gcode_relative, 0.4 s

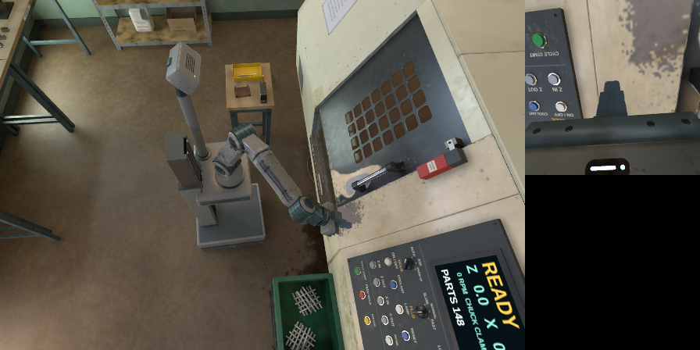R 493 -452 453, 81 -20 -55, 18 98 -9, 0. Base. Camera 127 -704 1545, 7 41 -91, 99 -13 1

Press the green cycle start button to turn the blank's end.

G91 G1 X-20.2 Y-90.0 Z-45.1 A-2.6 B-4.2 C-3.3 S0.3
